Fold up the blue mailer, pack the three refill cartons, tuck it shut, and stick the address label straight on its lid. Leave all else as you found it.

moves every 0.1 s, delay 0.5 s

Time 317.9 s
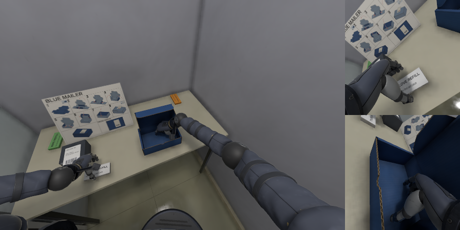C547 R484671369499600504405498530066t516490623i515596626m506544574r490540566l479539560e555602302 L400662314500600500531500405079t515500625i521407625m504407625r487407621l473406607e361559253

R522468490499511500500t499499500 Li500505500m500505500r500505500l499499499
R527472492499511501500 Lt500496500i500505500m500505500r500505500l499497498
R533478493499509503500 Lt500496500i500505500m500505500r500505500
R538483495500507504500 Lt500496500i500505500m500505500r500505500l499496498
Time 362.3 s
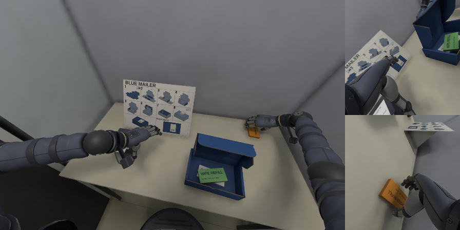C547 R627654371511591539404500527070t515504624i521589625m504589625r488590622l473592608e610593282 L472623322513599507434514426096t515534608i521373609m504372610r487372606l470377586e371571279

Rt500499500i500495500m500501500r500495500l500495500
Ri500499500m500501500r500495500l500495500
Rt500505500i500499500m500499500r500497500l500499500
Rt500511500i500497500m500497500
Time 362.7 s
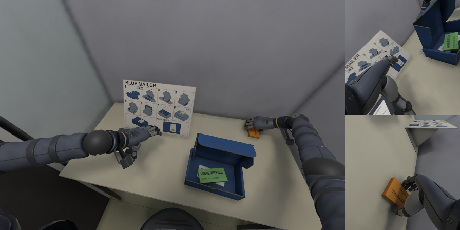C547 R627657372511591539404499528059t515510624i521584625m504584625r488584622l473584609e609593284 L472623322513599507434514426096t515534608i521373609m504372610r487372606l470377586e371571279

Rt500514499i500494500m500496500
Rt500511499m500496499
Rt500511499i500492500m500494499r500499500l500499500
hold
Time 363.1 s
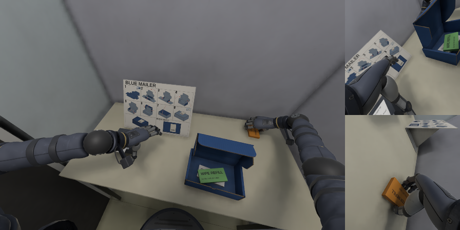C547 R627657372511591539404499528058t515510624i521582625m504583625r488578622l472579609e609593284 L472623322513599507434514426096t515534608i521373609m504372610r487372606l470377586e371571279

hold
R500497500
R500492500
R500485499
R499480497
R499476491
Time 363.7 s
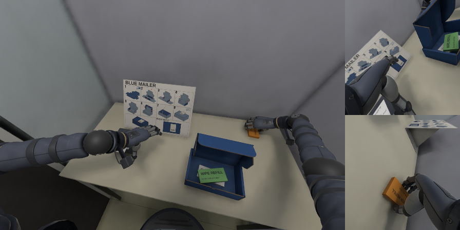C547 R627657372511591539404499528054t515513625i520582626m504582625r488576622l472578609e609593284 L472623322513599507434514426096t515534608i521373609m504372610r487372606l470377586e371571279

R497475487
R498480487
R498486491
R499492495
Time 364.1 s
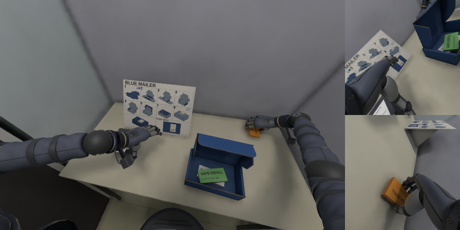C547 R627654371511592539404500528054t515513625i520582626m504582625r488576622l472578609e610594281 L472623322513599507434514426096t515534608i521373609m504372610r487372606l470377586e371571279

R499497499500500500500
hold
hold
B499500500
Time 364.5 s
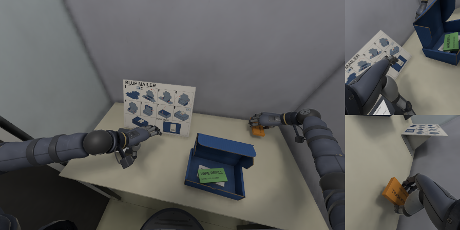C547 R626644367511591539404500528054t515513625i520582626m504582625r488576622l472578609e616595273 L472623322513599507434514426096t515534608i521373609m504372610r487372606l470377586e371571279

R500500500 B493500501
B480500504
B466500507
B454500509
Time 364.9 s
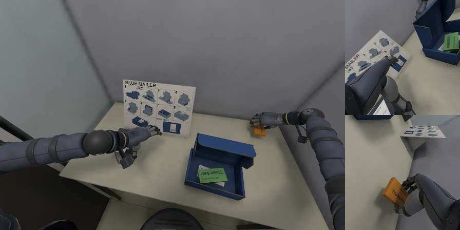C547 R625642365511591539404500528054t515513625i520582626m504582625r488576622l472578609e617595270 L472623322513599507434514426096t515534608i521373609m504372610r487372606l470377586e371571279

B446499511
B441499512
B441499511
B444500509
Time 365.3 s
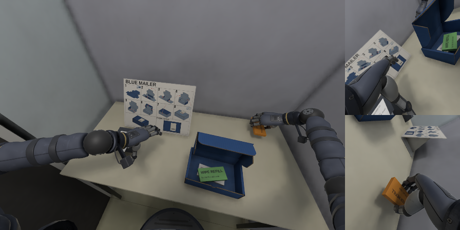C547 R625643365511592538404500528054t515513625i520582626m504582625r488576622l472578609e617595269 L472623321513599506434514426096t515534608i521373609m504372610r487372606l470377586e371571277

B451500509
B460500508
B472500507
B487500503
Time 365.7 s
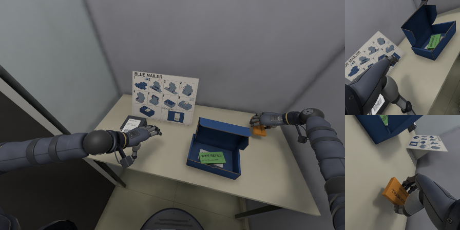C547 R626642366511591539404500528054t515513625i520582626m504582625r488576622l472578609e617595271 L472623322513599507434514426096t515534608i521373609m504372610r487372606l470377586e371571279

hold
hold
hold
hold
